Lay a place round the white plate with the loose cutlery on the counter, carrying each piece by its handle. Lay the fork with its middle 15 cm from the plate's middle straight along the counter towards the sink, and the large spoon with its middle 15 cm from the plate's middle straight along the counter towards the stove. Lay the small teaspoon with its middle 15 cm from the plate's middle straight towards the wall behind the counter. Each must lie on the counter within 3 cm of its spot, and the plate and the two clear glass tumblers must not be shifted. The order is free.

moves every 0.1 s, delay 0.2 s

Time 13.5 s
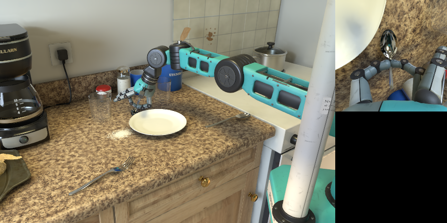C525 R473619511457590509410456503000t500492607i519581613m500504609r481578615

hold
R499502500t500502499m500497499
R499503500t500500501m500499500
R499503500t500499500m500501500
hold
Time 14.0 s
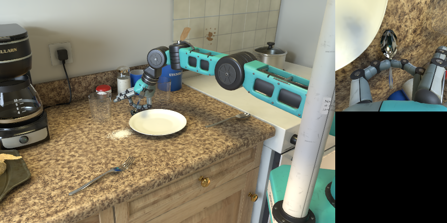C525 R473619511457590509410456503000t500492607i519581613m500504609r481578615

Rt500499499m500501499
Rt500498500m500502500
Rt500494500m500506500
Rt500490500i500503498m500510500r500504497
Rt500492500i500504497r500506496
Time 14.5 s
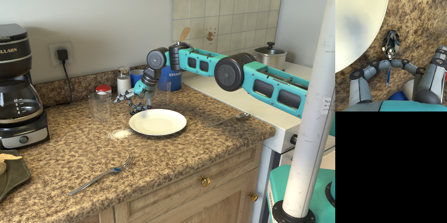C525 R473620511457590509410456503001t500490607i519581613m500506609r481578615

Rt500496500r500506495
Rt500501500i500503497m500501500r500504496
R500498500t500498500i500502498m500503500
R501493500i500502498r500502498
R503486499499501499500r500501499
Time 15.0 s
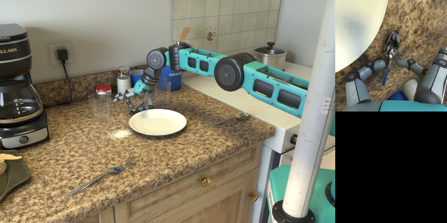C525 R473620511457590509410456503018t500483607i519584610m500515609r481584610

R506481498498503499500
R513482495497505498500
R519482493496507497500
R530487488494511496500r500500501
R542492485492516494500
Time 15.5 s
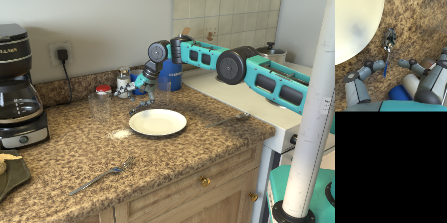C525 R476613510458591509410458507022t500481607i519586608m500518609r481585609

R551495481491520492500r500501500
R556499479490523491500
R559500477491525491500
R560500477492525490500
R560500478492525490500
